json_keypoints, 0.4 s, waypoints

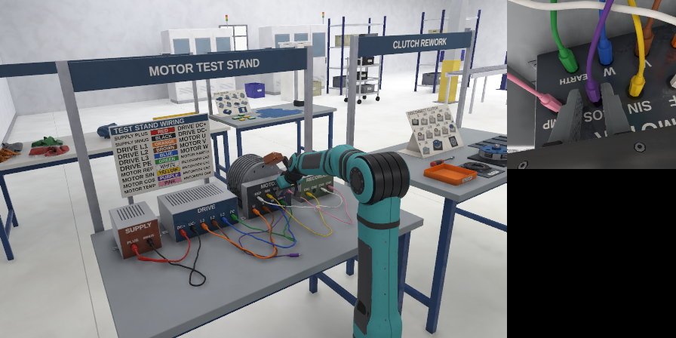R 757 -164 105, 64 1 -77, -1 100 0, 23. Base. Camera -438 643 735, 82 -46 -33, -51 -86 -5
{"arm": {"points": [680.0, -165.0, 197.3, 757.1, -185.6, 105.2, 756.9, -142.8, 105.3]}, "base": [0.0, 0.0, 0.000]}

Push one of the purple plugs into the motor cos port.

{"arm": {"points": [681.5, -164.7, 197.8, 758.6, -173.9, 105.7, 758.5, -153.9, 105.8]}}
